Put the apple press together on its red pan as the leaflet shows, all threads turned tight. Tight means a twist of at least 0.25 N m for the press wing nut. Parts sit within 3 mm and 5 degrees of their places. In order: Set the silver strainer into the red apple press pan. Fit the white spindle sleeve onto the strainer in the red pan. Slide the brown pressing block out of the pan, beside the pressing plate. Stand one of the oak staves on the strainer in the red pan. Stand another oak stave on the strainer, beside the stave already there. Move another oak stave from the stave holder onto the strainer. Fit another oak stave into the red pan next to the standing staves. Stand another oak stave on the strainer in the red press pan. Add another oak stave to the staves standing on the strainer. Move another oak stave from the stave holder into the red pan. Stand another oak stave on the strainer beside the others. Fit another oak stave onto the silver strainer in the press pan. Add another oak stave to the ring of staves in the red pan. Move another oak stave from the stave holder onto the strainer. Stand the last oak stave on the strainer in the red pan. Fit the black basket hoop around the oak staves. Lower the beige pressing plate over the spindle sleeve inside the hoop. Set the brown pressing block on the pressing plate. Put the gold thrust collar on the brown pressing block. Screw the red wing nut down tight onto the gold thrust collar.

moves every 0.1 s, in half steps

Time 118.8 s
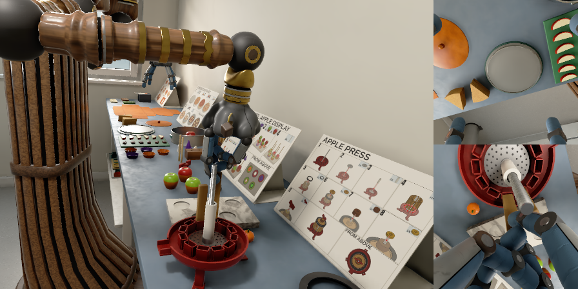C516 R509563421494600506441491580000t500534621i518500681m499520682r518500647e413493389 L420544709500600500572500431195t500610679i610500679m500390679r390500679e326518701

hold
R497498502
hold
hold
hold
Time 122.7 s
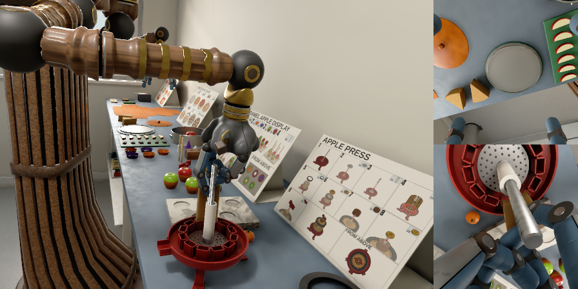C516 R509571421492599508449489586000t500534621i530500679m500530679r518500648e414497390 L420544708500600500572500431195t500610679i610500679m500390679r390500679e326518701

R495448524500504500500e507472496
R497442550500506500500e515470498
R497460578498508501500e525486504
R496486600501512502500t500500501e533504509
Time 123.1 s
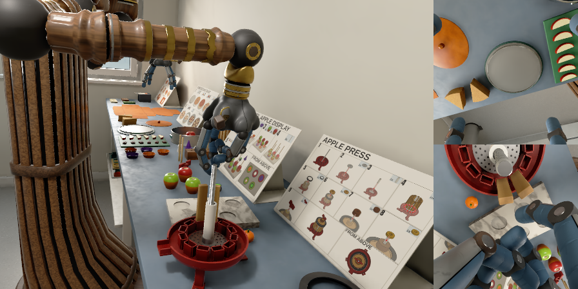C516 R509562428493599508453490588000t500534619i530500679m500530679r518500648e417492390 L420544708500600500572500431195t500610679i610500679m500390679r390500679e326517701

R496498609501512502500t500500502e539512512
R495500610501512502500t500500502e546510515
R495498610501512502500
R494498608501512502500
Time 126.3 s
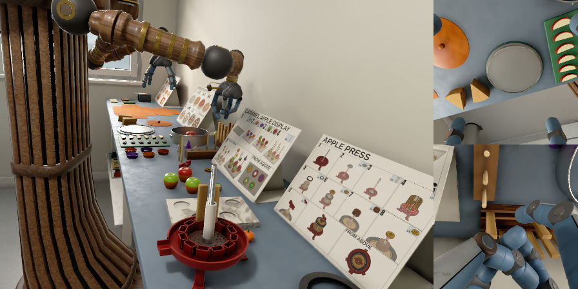C516 R517567621493599512530491595000t500534621i530500679m500530679r518500648e499501511 L420544709500600500572500431195t500610679i610500679m500390679r390500679e325518701

R521510599503512498500e483492605
R521510595503512498500
R518508578503510498500
R512506553502508496500t500500501
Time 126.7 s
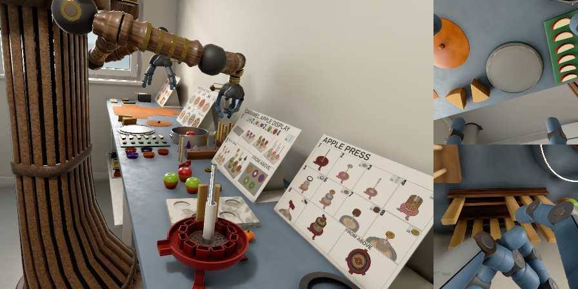C516 R521570642493599513538491592000t500534619i530500679m500530679r518500648e494500533 L420544709500600500572500431195t500610679i610500679m500390679r390500679e325518701

R508500525t500500502
Rt500500502
R501498495502500499500
hold
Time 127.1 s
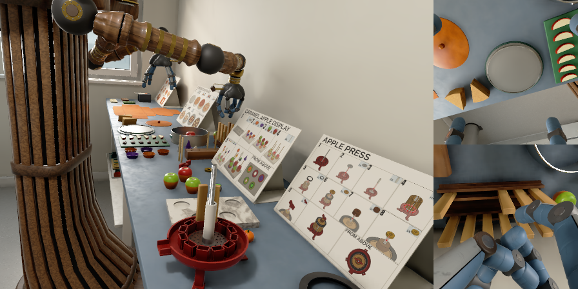C516 R522571646494599513540490591000t500535621i530500679m500530679r518500648e493499537 L420544709500600500572500431195t500610679i610500679m500390679r390500679e326518701

Rt500499499
hold
hold
R498496497
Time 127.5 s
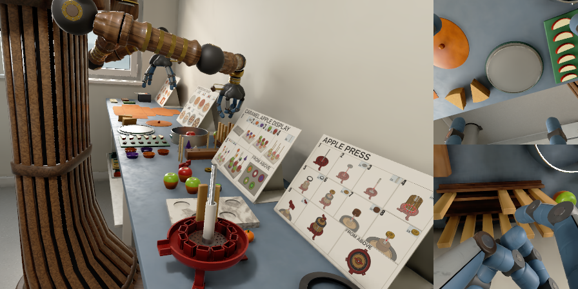C516 R522571646494599514540490591000t500534619i530500679m500530679r518500648e493499537 L420544709500600500572500431195t500610679i610500679m500390679r390500679e325518701

R499496494t500500501
Rt500500502
hold
Rt500500502
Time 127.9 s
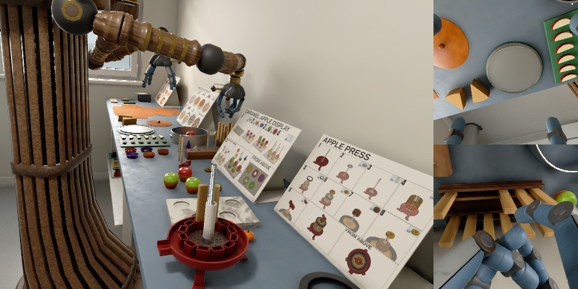C516 R522570645494599514540490591000t500534621i530500679m500530679r518500647e493499536 L420544709500600500572500431195t500610679i610500679m500390679r390500679e325518701

hold
R497504499t500500499
R496516498
R496532498
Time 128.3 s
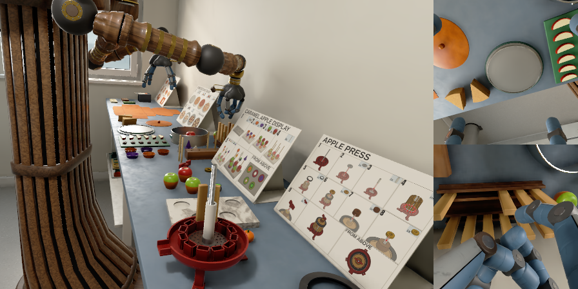C516 R522572646494599514540490591000t500534620i530500679m500530679r518500648e493500536 L420544709500600500572500431195t500610679i610500679m500390679r390500679e325518701

R496544498t500500501e492516510
R496546498
R498538497t500500502
R496530498
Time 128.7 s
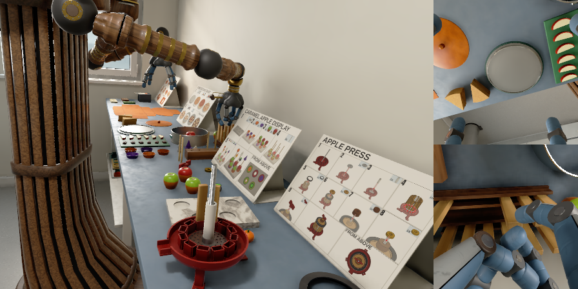C516 R522582646494599513540490591000t500534621i530500679m500530679r518500647e491504537 L420544709500600500572500431195t500610679i610500679m500390679r390500679e325518701

R498520497
R498512497
Rt500499499
hold
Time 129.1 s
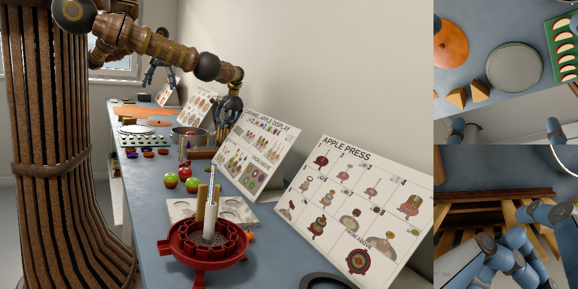C516 R522585646494599514540490591000t500534620i530500679m500530679r518500648e491506537 L420544709500600500572500431195t500610679i610500679m500390679r390500679e325518701

hold
Ri495500500m500495500
Rt500500501
Rt500500502i495500500m500495500
Ri495500500m500495500
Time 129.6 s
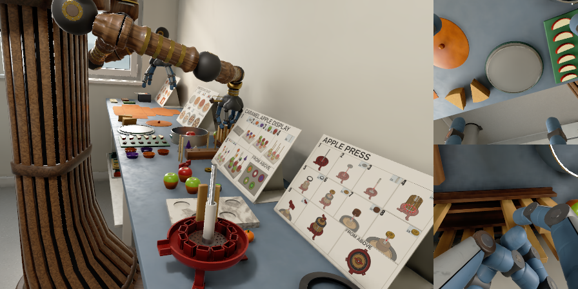C516 R522585646494599514540490591000t500534620i526500679m500527679r518500647e491506537 L420544709500600500572500431195t500610679i610500679m500390679r390500679e325518701

Ri495500500m500495500
Rt500500501i495500500m500495500
Rt500500499i495500500m500495500
Ri495500500m500495500
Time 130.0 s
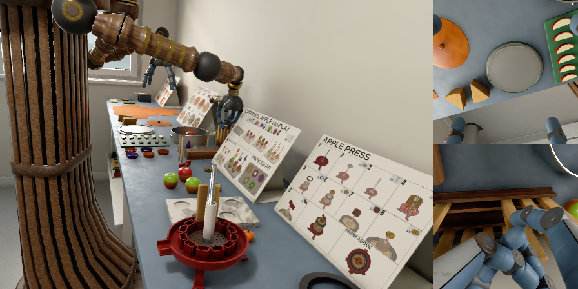C516 R522585646494599514540490591000t500534620i521500679m500521680r518500648e491506537 L420544709500600500572500431195t500610679i610500679m500390679r390500679e325518701

Ri495500499m500495499
Ri495500499m501495499
Rt500500501i495501499m502495499
Rt500500502i495503499m504495499
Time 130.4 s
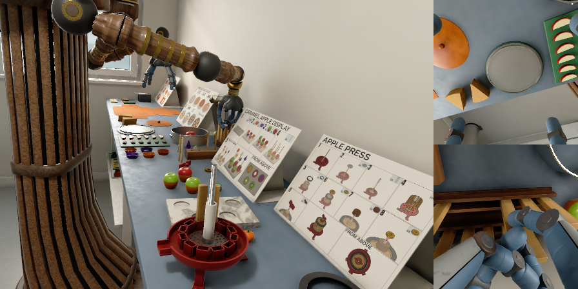C516 R522585646494599514540490591000t500534620i518498680m499518680r518500647e491506537 L420544709500600500572500431195t500610679i610500679m500390679r390500679e325518701

R498498497i495505499m505494499
R498486497i493506498m506493498
R498470497
R494442497
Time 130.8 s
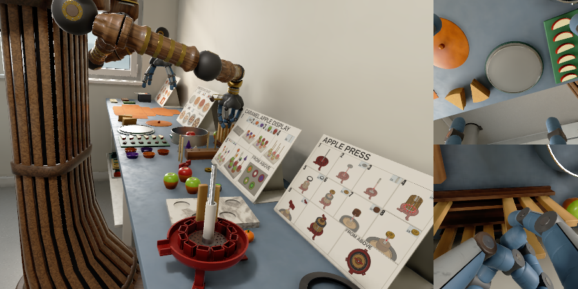C516 R522582645494599514540490591000t500534621i518500681m500520682r518500648e491505537 L420544709500600500572500431195t500610679i610500679m500390679r390500679e325518701

R491418496e511458496
R489400493e514450496
R487394486e514450492
R487400466500498500500e519456473
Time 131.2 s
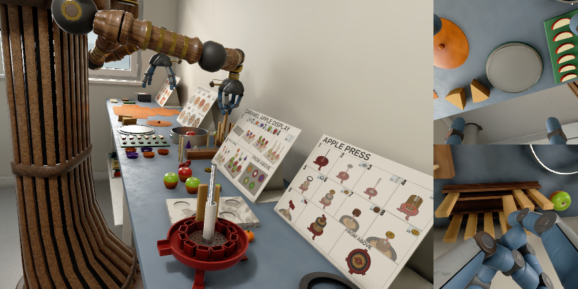C516 R520562644495599514540489591000t500534621i518500681m500520682r518500648e495496533 L420544709500600500572500431195t500610679i610500679m500390679r390500679e325518701

R486412441500496500500e523466452
R486440416498494501500e522482427
R487462399498494501500e519496410
R488478389498492501500e515504403
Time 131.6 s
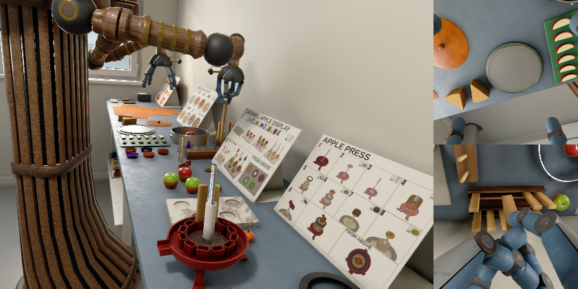C516 R517548628496599514536489592000t500534621i518500681m500520682r518500648e500491516 L420544709500600500572500431195t500610679i610500679m500390679r390500679e326518701

R488482389498492501500e510504402
R488486389497492502500e503508403
R488486389497492502500e499506403
R488486389498494501500e495506404
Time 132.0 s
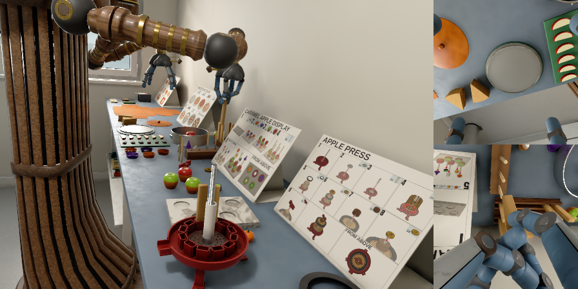C516 R515545604496599513531489594000t500534621i518500681m500520682r518500648e502492492 L420544709500600500572500431195t500610679i610500679m500390679r390500679e325518701

R489486386498494501500e490502404
R491486385497492502500e486502409
R492486387497492502500e480502407
R493488388498492501500e475502406
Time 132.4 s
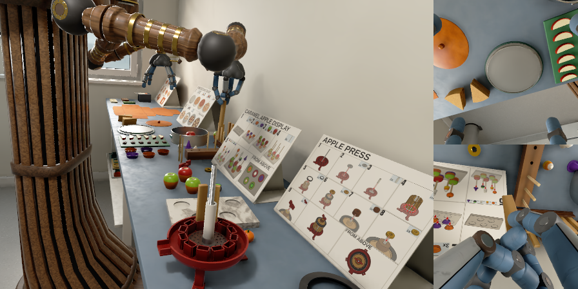C516 R514542579496599512526489596000t500534621i518500681m500520682r518500647e498493470 L420544709501600500572500431195t500610679i610500679m500390679r390500679e325518701

R494490387498492501500e470502404
R494492387498492501500e465502409
R496492386498492501500e461500409
R498492385497494499500
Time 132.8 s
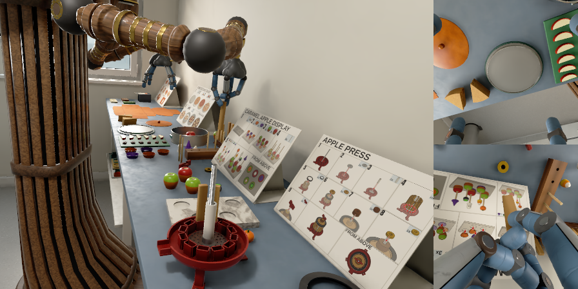C516 R513540555496599512520489597000t500534621i518500681m500520682r518500648e490494448 L420544709501600500572500431195t500610679i610500679m500390679r390500679e325518701

R499492387497494499500
R499492387498492501500e448476410
R501494386498492501500e444460412
R501494386498492501500e438474418
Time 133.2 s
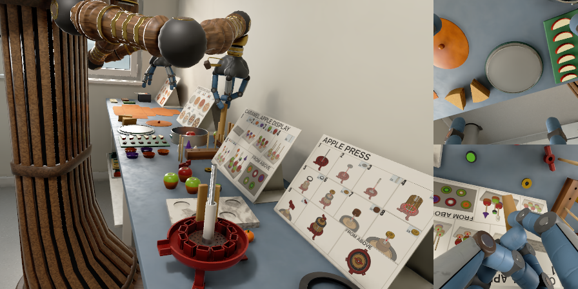C516 R513538531496599511515490598000t500534621i518500681m500520682r518500647e478490428 L420544709500600500572500431195t500610679i610500679m500390679r390500679e326518701

R502494388500494500500e435488424
R502492388499494498500
R501492386497492499500
R502492388497492499500
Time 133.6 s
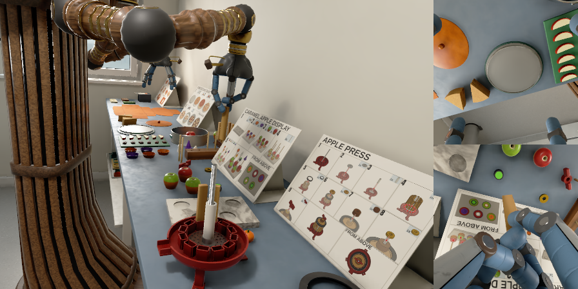C516 R514537509496599511510489599000t500534621i518500681m500520682r518500648e462489412 L420544709501600500572500431195t500610679i610500679m500390679r390500679e326518701

R502494388497494499500e432492447
R500494389499494498500e429454446
R500494389499494498500e430452451
R500492389499494498500e433480460
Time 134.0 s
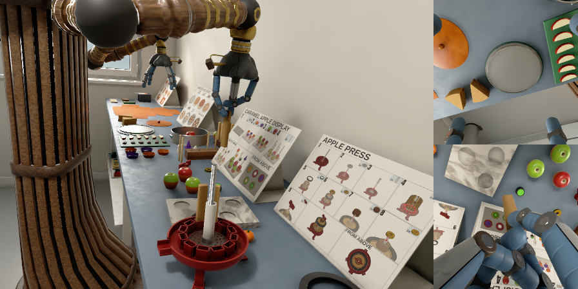C516 R514536485496599510505490599000t500534621i518500681m500520682r518500648e446483400 L420544709500600500572500431195t500610679i610500679m500390679r390500679e326518701

R500494389500492500500e437494467
R503494390498492501500
R503494390497494499500
R501494391498494497500
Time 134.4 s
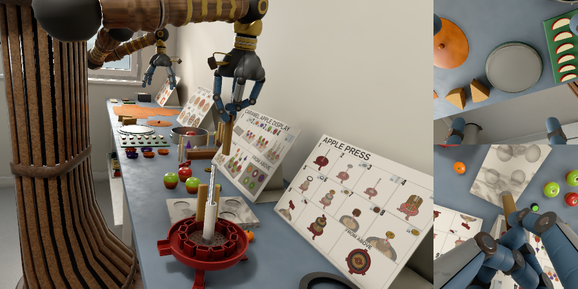C516 R515535457496599510499490599000t500534621i518500681m500520682r518500648e432483393 L420544709500600500572500431195t500610679i610500679m500390679r390500679e326518701

R499492392499494498500e449496481
R501492391499494498500e456486484
R501494391497492499500e462490487
R501498391496492498500e466494490
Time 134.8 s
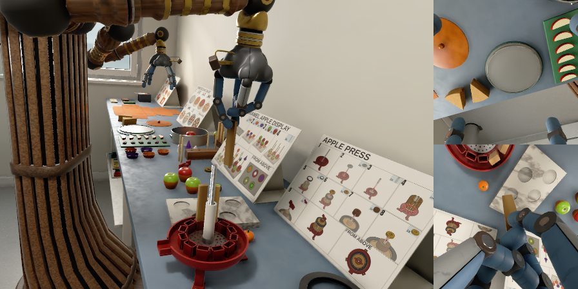C516 R515534433496599510493490599000t500534621i518500681m500520682r518500648e422482390 L420544708501600500572500431195t500610679i610500679m500390679r390500679e326518701

R500506398496494498500e473502493
R500540428497496499500e482520497
R500578465e488536500
R498600489e490552503
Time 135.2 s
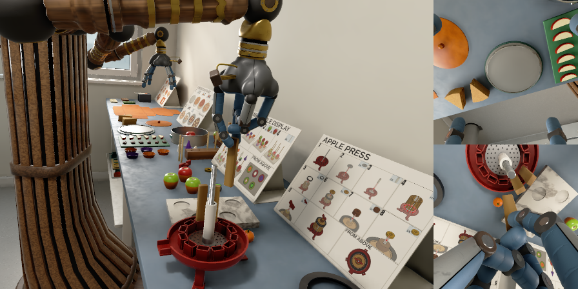C516 R516543416496599510490490599000t500534621i518500681m500520682r518500648e417486389 L420544708501600500572500431195t500610679i610500679m500390679r390500679e326518701

R500600500e492558507
R498584504499500498500e494544506
R498560504
R497528502
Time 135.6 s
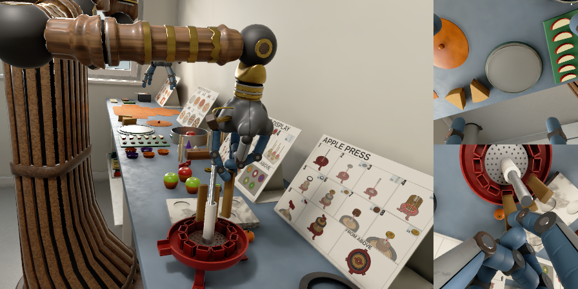C516 R516560416496599509490490599000t500534621i518500681m500520682r518500648e416496390 L420544708500600500572500431195t500610679i610500679m500390679r390500679e326518701

R498508504
hold
hold
hold
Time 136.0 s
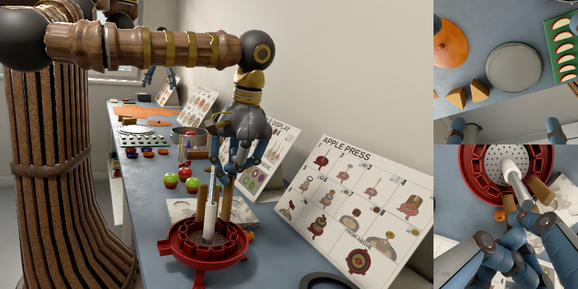C516 R516563416497600509490491599000t500534621i518500681m500520682r518500647e416497390 L420544708500600500572500431195t500610679i610500679m500390679r390500679e326518701

hold
hold
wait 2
R497500502498506501500
R495504503498510501500
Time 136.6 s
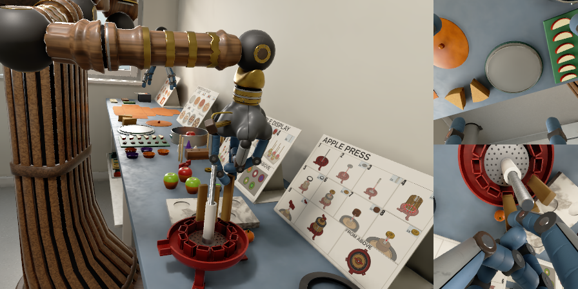C516 R516563416497600509491491599000t500534621i518500681m500520682r518500648e416497390 L420544708500600500572500431195t500610679i610500679m500390679r390500679e326518701

R496508500
R497512499499502498500
R497514499
R498514501
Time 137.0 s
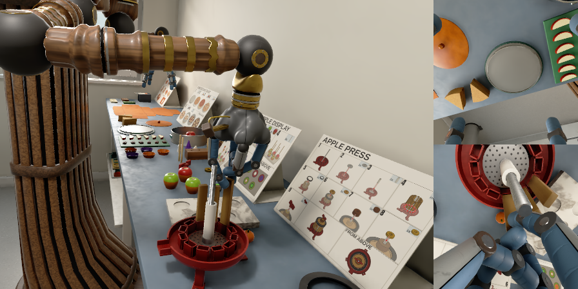C516 R516566416497600508494492600000t500534621i518500681m500520682r518500648e415499390 L420544708500600500572500431195t500610679i610500679m500390679r390500679e326518701

hold
hold
R496498500
hold
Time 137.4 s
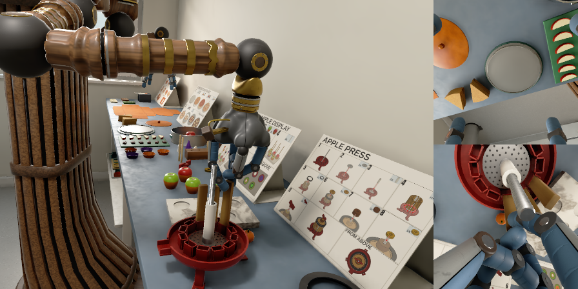C516 R516567416497600508494492600000t500534621i518500681m500520682r518500648e415499391 L420544708500600500572500431195t500610679i610500679m500390679r390500679e326518701

hold
hold
R498508501
R498520501
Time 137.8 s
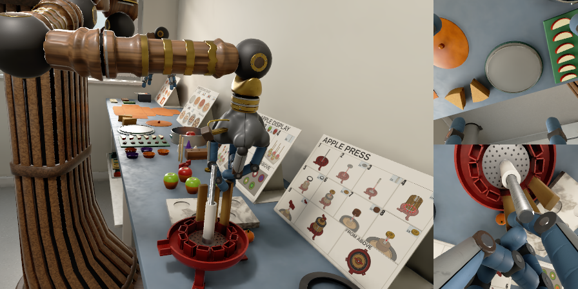C516 R516567416497600508494492600000t500534621i518500681m500520682r518500647e415500391 L420544708500600500572500431195t500610679i610500679m500390679r390500679e326518701

R498524501
R500520500
R498512501
hold
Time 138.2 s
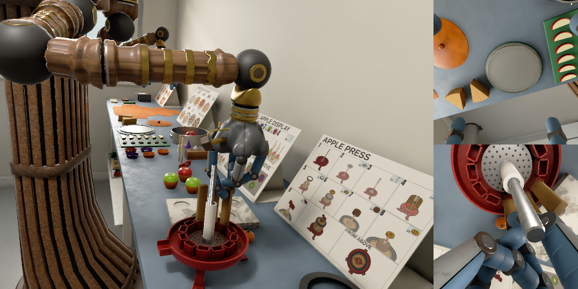C516 R516572416497600508494492599000t500534621i517499681m500520682r518500648e415503391 L420544708500600500572500431195t500610679i610500679m500390679r390500679e326518701

Rt500500499i498501498m500495497
Rt500500501i500501499m500494497
Ri505501500m501505500
Ri505502500
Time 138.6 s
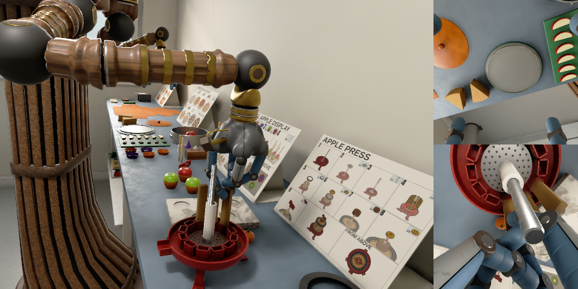C516 R516572417497600508494492600000t500534621i518498681m499520682r518500647e415503391 L420544708500600500572500431195t500610679i610500679m500390679r390500679e326518701

Ri505503500m503505500
Ri505502500m501506501
Rt500500499i505500500m500504500
Rt500499499i505499500m499505500
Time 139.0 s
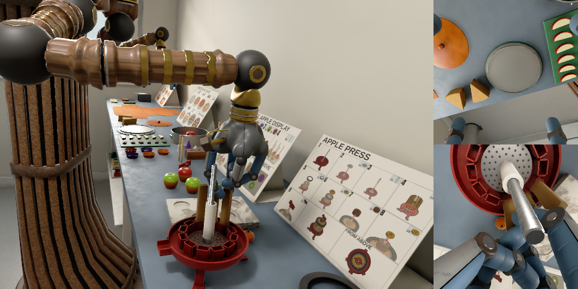C516 R516572417497600508494492600000t500535621i524501681m501526682r518500648e415503391 L420544708500600500572500431195t500610679i610500679m500390679r390500679e326518701

Ri505499500m499505500
Ri505499500m499505500
Rt500500501i503500499m500503499
Rt500500502
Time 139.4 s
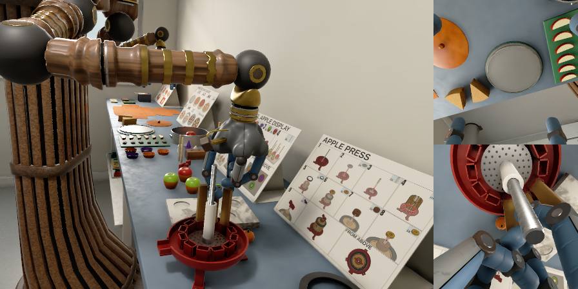C516 R516572417497600508494492600000t500534620i530500680m500532682r518500647e415503391 L420544708500600500572500431195t500610679i610500679m500390679r390500679e326518701

Rm500500498
Ri500500499m500498498
Rt500500501
R497496499t500500499
R497484499
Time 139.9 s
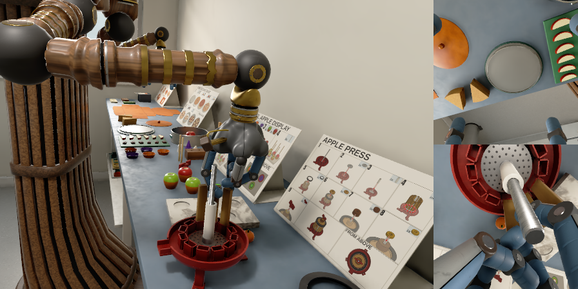C516 R516572417497600508494492600000t500534621i530500679m500530679r518500648e415503391 L420544708500600500572500431195t500610679i610500679m500390679r390500679e326518701

R498466504e504476495
R498450524500502500500t500500501
R497444550501504502500
R495464579501504502500t500500502
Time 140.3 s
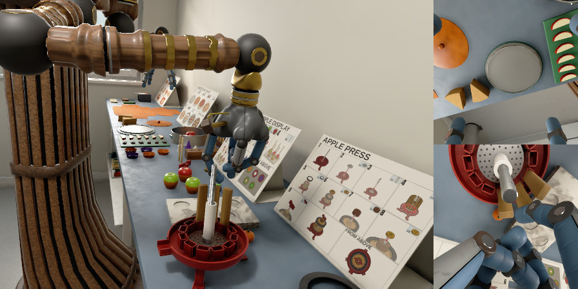C516 R515563422497600508496492600000t500534620i530500679m500530679r518500647e416498391 L420544708500600500572500431195t500610679i610500679m500390679r390500679e326518701

R496490600501506502500e531506510
R494502608501506502500e538508513
R494504608501506502500e541512515
R494504608501506502500t500499499e545516518
